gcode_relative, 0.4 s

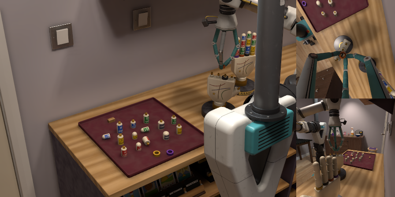R 536 -419 216, -1 0 -100, 56 -83 -1, 16, tips 0 -29 199, 5 4 200, -7 4 200. Base. Camera -454 647 873, 71 -51 -49, -59 -81 -1

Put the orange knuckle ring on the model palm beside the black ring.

G91 G1 X2.6 Y8.3 Z-26.0 A-0.1 B-3.3 C0.0 S0.7
